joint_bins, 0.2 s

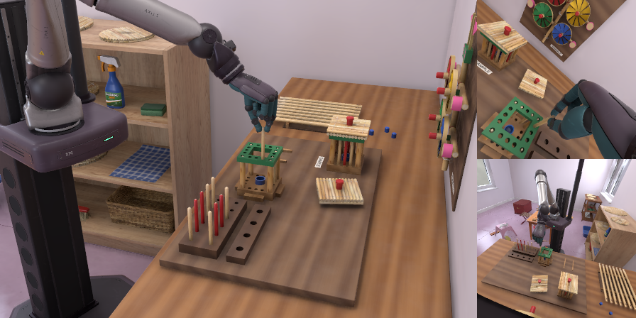R joints 18 30 56 102 -60 26 44, 548 246 211, 8 3 -100, 88 46 8, 0, tips 15 37 125, 16 56 126, 6 44 64, -10 41 58, -22 41 52. Torso joints 671. Base. Camera 1224 -633 684, -58 68 -45, 76 65 0

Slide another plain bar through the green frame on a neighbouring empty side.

109 135 103 134 92 113 165 0 128 128 128 128 128 128 128 128 128 128 128 128 128 128 128 128 128 128 128
